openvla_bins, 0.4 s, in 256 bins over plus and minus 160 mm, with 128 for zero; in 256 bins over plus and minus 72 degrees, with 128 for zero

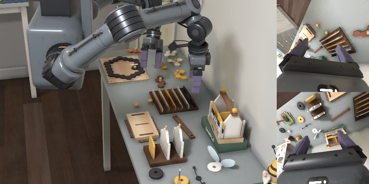R 201 -36 1653, -2 85 53, 2 -53 85, 94. L 56 -120 2071, -9 99 5, 61 2 79, 94. Base. Camera 1165, 2 -85 -53

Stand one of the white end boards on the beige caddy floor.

128 128 128 128 128 128 255 120 147 110 139 154 134 255 128 128 128
